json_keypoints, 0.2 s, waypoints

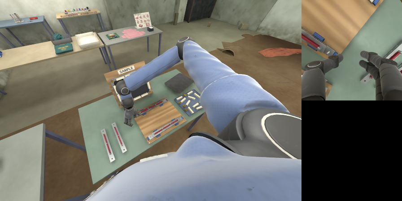R 544 -41 90, 0 3 -100, -69 72 2, 47, tips 0 -36 177, 15 34 178, -15 34 178. Base. Camera 127 -35 871, 56 -24 -80, -39 -92 0
{"arm": {"points": [544.7, -44.3, 209.8, 567.5, -65.2, 89.1, 520.8, -16.5, 90.6], "thumb": [0.0, -36.1, 176.8], "index": [15.2, 33.8, 178.1], "middle": [-15.2, 33.9, 178.4]}, "base": [0.0, 0.0, 0.000]}

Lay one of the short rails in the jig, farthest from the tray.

{"arm": {"points": [519.7, 15.6, 208.7, 535.4, -9.5, 87.7, 502.7, 48.7, 89.8], "thumb": [0.0, -35.8, 176.8], "index": [15.2, 33.1, 178.0], "middle": [-15.2, 33.2, 178.3]}, "base": [0.0, 0.1, 0.001]}
